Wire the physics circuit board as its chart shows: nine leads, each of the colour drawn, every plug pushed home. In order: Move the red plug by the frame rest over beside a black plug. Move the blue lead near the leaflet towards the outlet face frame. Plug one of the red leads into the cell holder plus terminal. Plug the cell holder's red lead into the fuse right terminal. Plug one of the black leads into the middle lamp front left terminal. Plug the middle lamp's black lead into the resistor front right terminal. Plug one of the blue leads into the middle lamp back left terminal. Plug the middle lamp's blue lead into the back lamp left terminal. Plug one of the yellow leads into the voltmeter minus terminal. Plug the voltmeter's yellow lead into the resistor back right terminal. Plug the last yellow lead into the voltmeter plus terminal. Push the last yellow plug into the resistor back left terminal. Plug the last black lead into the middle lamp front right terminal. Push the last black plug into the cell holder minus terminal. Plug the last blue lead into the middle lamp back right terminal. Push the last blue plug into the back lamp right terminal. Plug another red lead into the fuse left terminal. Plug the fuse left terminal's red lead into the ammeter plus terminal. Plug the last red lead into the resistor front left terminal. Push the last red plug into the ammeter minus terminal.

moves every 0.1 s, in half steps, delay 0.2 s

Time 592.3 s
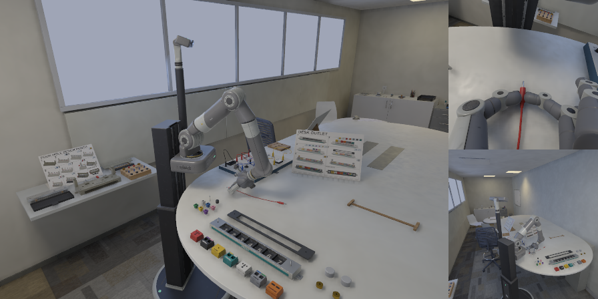C520 R504693608438565544548487587004t500485659i530606671m500512661r470613667e509559592

Ri500495502r500492505
Ri500499500r500492505
Rm500487492r500493504
Rt500508495i500498501
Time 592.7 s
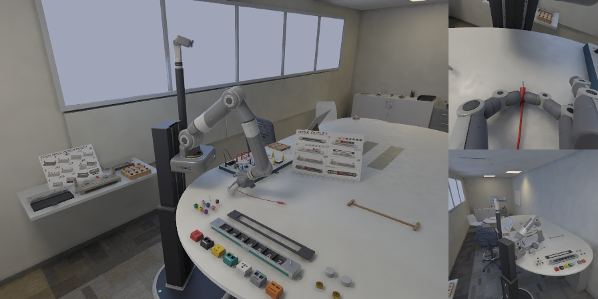C520 R504693608438565544548487587004t500484659i530598676m500511661r470603673e509558593

Rt500509494i500497501m500485490r500497501
R500500500t500511493m500482488
R500494500t500513492m500479486
R502484500t500514491i500499500m500477484r500496502
R504472498500500498500i500498501m500478485r500496502
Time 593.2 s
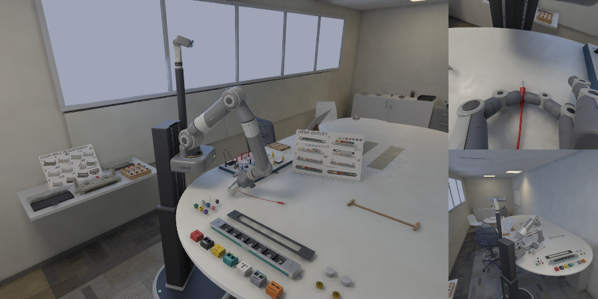C520 R504693608438565544548487587004t500484659i530596676m500511661r470599675e509558593

R506460497t500510493i500496502m500483489r500494502
R511448493500498496500t500508495m500487492
R515436491501498492500i500499500m500486491r500498500
R517424489501500490500t500510494i500501499m500484490r500501500
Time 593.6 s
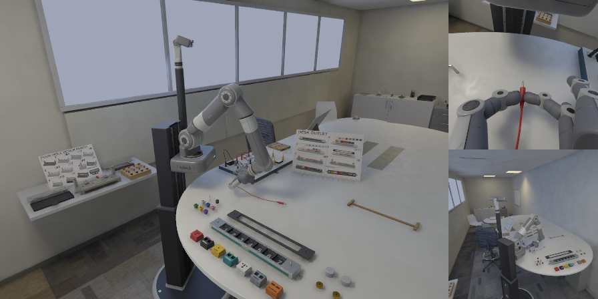C520 R506685608439566544547486587004t500484659i530593677m500511661r470593677e505554594

R521412490499500490500t500511493i500502499m500482488r500502499
R527400490499498488500t500513492m500479486
R531388493499498484500t500514491m500477484r500501500
R533380495500496482500t500516490m500475482
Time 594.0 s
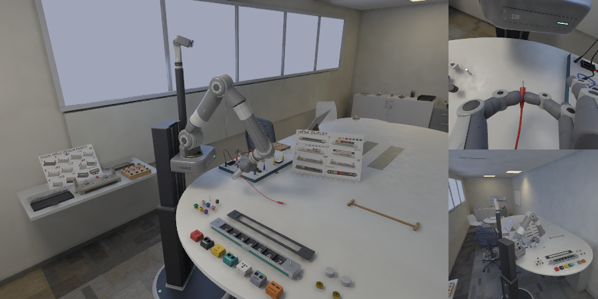C520 R510667605445572542545483588004t500484659i530593677m500511661r470593677e494543600

R536376497500496482500
R539378508500496480500
R541384518500496480500
R539388532500496480500
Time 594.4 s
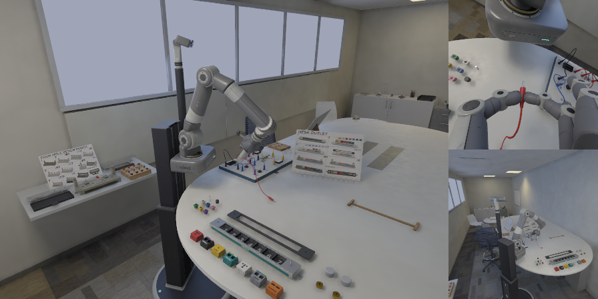C520 R518641604455580540539477589004t500484659i530594676m500511661r470595677e477532611

R538394544500496478500
R537402556500496478500
R536406567498496480500
R535414579498496478500
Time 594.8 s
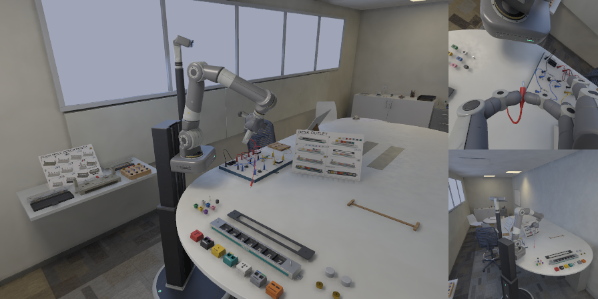C520 R527616612469587538532472591004t500484659i530594676m500511661r470594677e464526622

R534422589498496478500
R534432597498496478500
R537442604498496478500t500514491m500477484
R538452610498494478500t500515490m500475482
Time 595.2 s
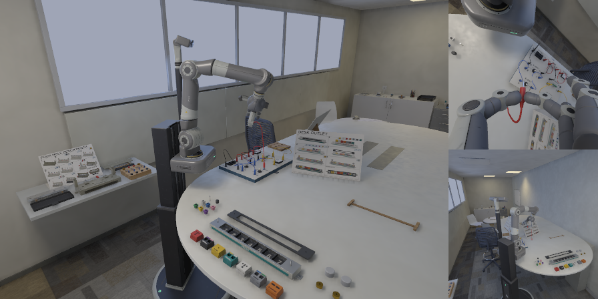C520 R535598631483592534524470592004t500484659i530594676m500511661r470594677e453525631

R540458614498494478500
R544464614496496476500
R546470615496496476500
R548476615496496476500
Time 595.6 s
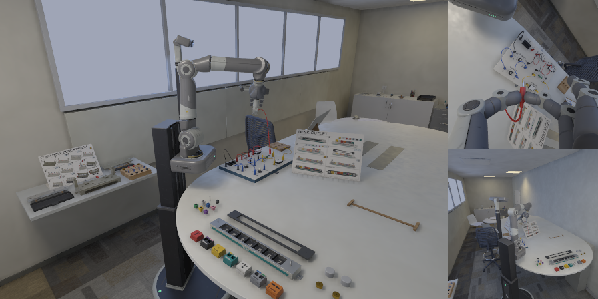C520 R544587655497595530515470594004t500484659i530594676m500511661r470594677e448525636

R552480615496496476500
R558488614496494476500
R562496612496494476500
R569502609496496476500
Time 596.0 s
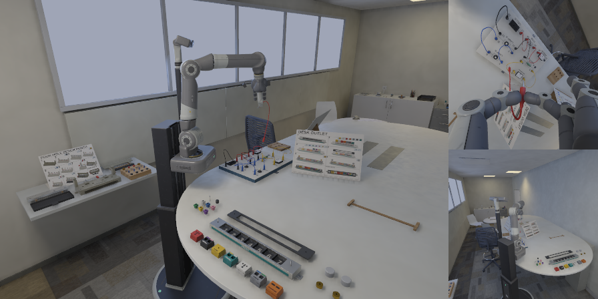C520 R555582681512596526507473596004t500484659i530594676m500511661r470594677e451525636

R573504607494496473500
R577506603494494473500
R581510600494494475500
R586518594494494475500
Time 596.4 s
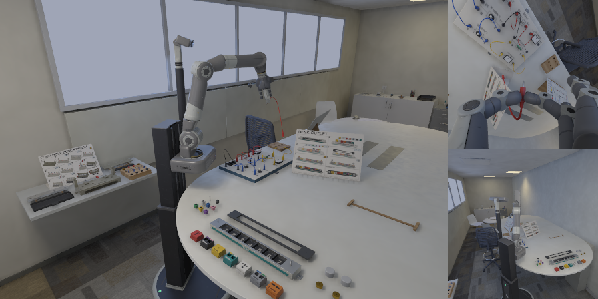C520 R571582705528594522498478597004t500484659i530594676m500511661r470594677e467527635

R588524590494494475500
R591532582494496475500
R592544572494496473500
R591556562492496475500
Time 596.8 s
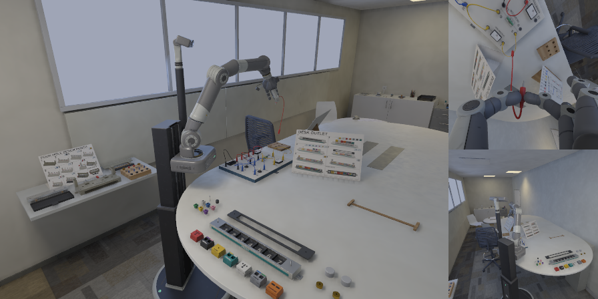C520 R588585723540590519492483598004t500484659i530594676m500511661r470594677e488534643

R587564556492496477500
R582572549492496477500
R575574543494496479500
R563572534495496484500
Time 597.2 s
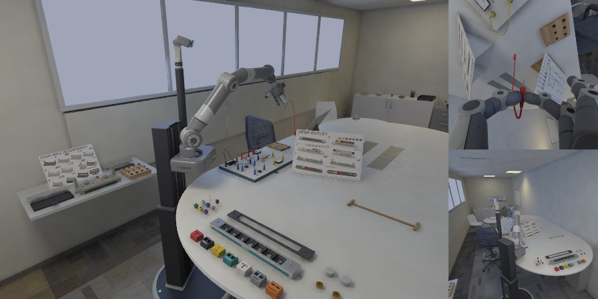C520 R610598739555582514487492599004t500484659i530594676m500511661r470594677e503546656

R556568527495496486500
R547566518495498486500
R537562511495498490500
R527552508497498492500
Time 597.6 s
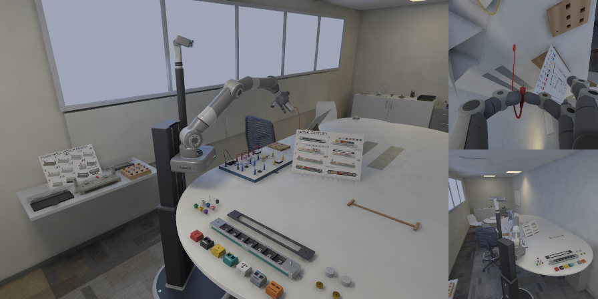C520 R623613747563577512484498599004t500484659i530594676m500511661r470594677e511557666

R522542504
R516530501
R510520501t500514491m500477484
R504510500500500498500t500511493i500498501m500482488r500497501
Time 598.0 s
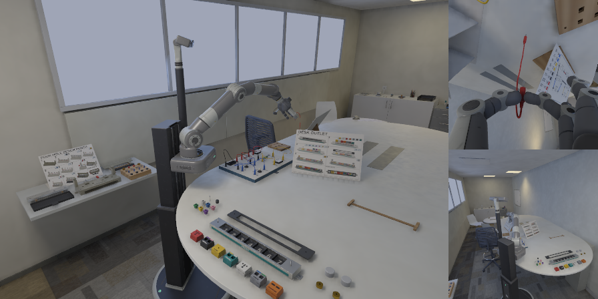C520 R629624749566574511483500599004t500484659i530594676m500511661r470594677e515563670

Rt500507495i500497501m500487492e505502494
Ri500499501r500498500
Rr500501500
Ri500502499r500502499
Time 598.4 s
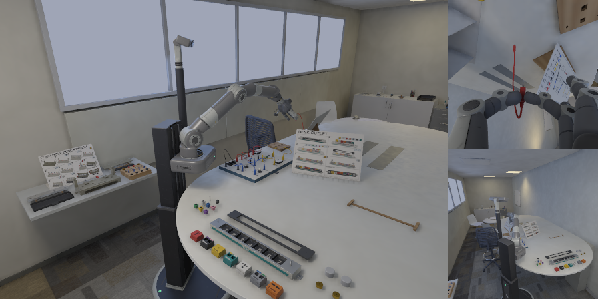C520 R630625749567573511483500599004t500484659i530592677m500511661r470592677e516565670

hold
hold
hold
hold
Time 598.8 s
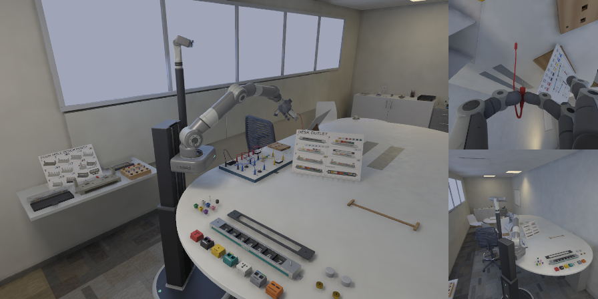C520 R630626749567573511483500599004t500484659i530594677m500511661r470593677e516565670

hold
hold
hold
hold
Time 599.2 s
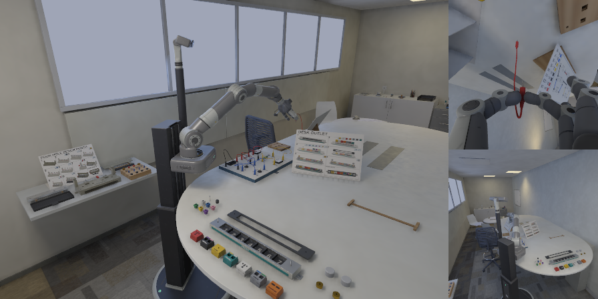C520 R630626749567573511483500599004t500484659i530594676m500511661r470594677e516565670

hold
hold
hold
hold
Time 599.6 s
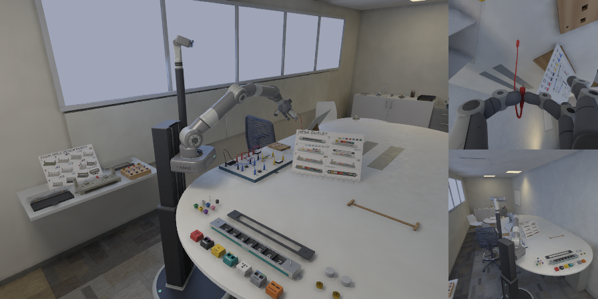C520 R630626749567573511483500599004t500484659i530594676m500511661r470594677e516565670

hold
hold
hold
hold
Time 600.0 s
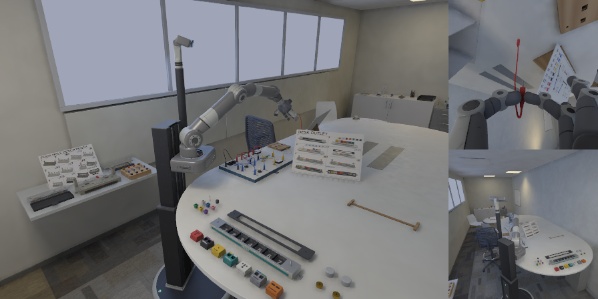C520 R630626749567573511483500599004t500484659i530594676m500511661r470594677e516565670

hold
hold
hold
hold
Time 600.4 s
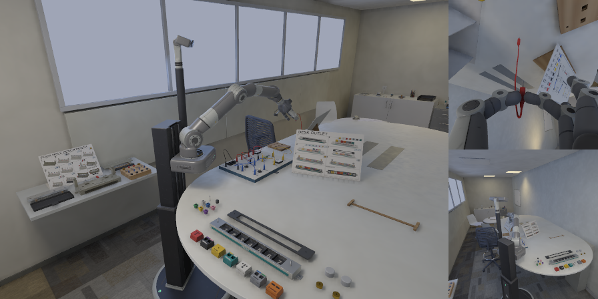C520 R630626749567573511483500599004t500484659i530594676m500511661r470594677e516565670

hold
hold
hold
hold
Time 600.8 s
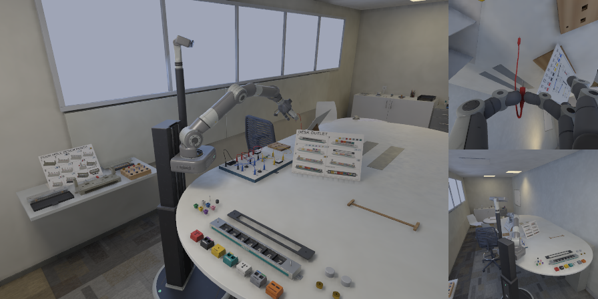C520 R630626749567573511483500599004t500484659i530594676m500511661r470594677e516565670

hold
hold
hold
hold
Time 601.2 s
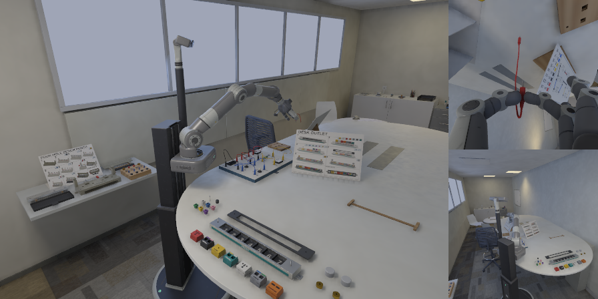C520 R630626749567573511483500599004t500484659i530594676m500511661r470594677e516565670

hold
R498502504
R497506508
R497514512
R497522512
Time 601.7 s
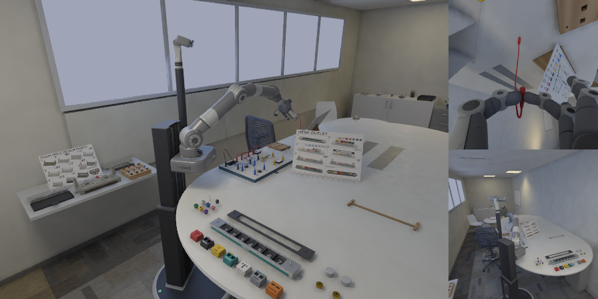C520 R630626750567573511483500599004t500484659i530594676m500511661r470594677e516565670

R497530510
R495534508
R491538505500508498500
R486542503500518500500
